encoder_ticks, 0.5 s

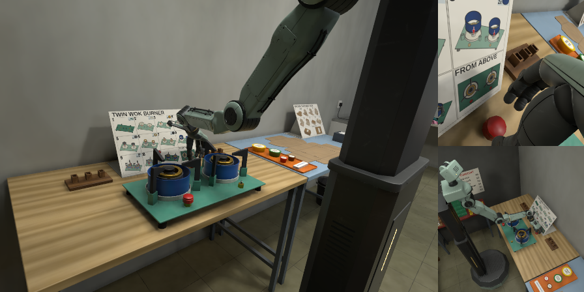R joints 3 27 58 -36 -72 74, 697 -135 61, 1 0 -100, 35 -94 0, 52, tips 20 21 148, 30 91 150, 8 92 150, -13 48 79. Torso joints 769. Base. Camera -247 589 503, 70 -65 -30, -66 -75 10
2078,2356,2704,1641,1233,2895,52,20,21,148,30,91,150,8,92,150,-13,48,79,769,0,0,2048

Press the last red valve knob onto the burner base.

2079,2388,2571,1620,1310,2955,52,20,21,148,30,91,150,8,91,150,-13,48,79,769,0,0,2048
